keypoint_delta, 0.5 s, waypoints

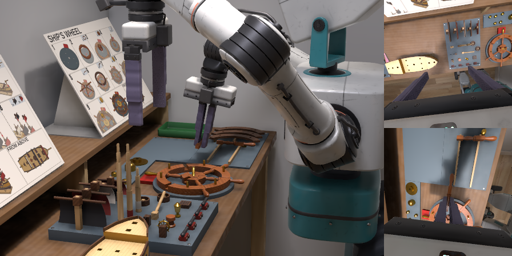R 21 509 1648, -17 98 6, 94 18 -30, 9. L -84 295 1162, 0 100 0, 26 0 97, 128. Base. Camera 584, 0 27 96, 100 1 0

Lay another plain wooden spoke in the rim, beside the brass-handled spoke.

R477532449490496456474496484 L500500500501500501500500501 B500500500
